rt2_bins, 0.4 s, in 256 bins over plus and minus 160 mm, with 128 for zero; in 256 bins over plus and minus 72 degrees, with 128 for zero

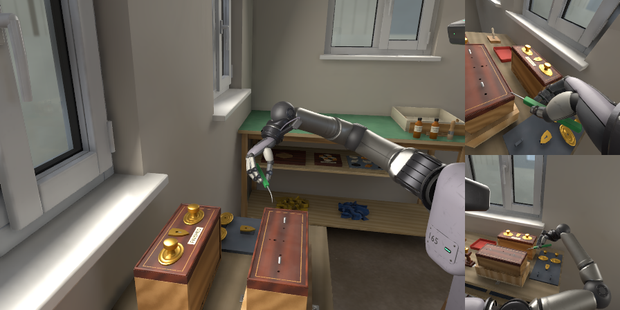R 462 -265 226, -9 48 -87, 99 12 -4, 7, tips 13 27 104, 18 47 105, 4 47 106, -11 42 102. Base. Camera 676 578 603, -14 -93 -34, -99 15 0

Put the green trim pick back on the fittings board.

0 105 111 94 141 142 107 255 128 129 128 128 128 128 128 128 128 128 128 128 128 128 128
